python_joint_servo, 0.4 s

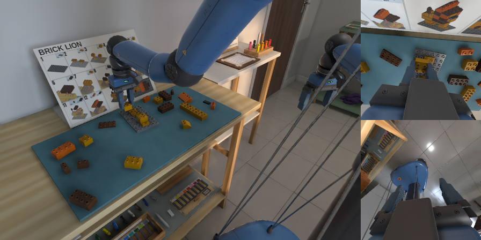R joints 12 -30 132 0 -102 0, 246 -252 91, 0 0 -100, -21 -98 0, 94. L joints 19 27 64 0 -91 -5, 569 385 63, 0 0 -100, 24 -97 0, 30. Torso joints 806. Camera -216 516 539, 74 -34 -58, -41 -91 2
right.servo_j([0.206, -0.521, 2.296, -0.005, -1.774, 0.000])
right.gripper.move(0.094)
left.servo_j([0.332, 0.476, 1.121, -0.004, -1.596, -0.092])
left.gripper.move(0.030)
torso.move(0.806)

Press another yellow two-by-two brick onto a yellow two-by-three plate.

right.servo_j([0.207, -0.522, 2.296, -0.004, -1.774, -0.001])
left.servo_j([0.290, 0.472, 1.099, 0.004, -1.571, -0.082])
left.gripper.move(0.020)
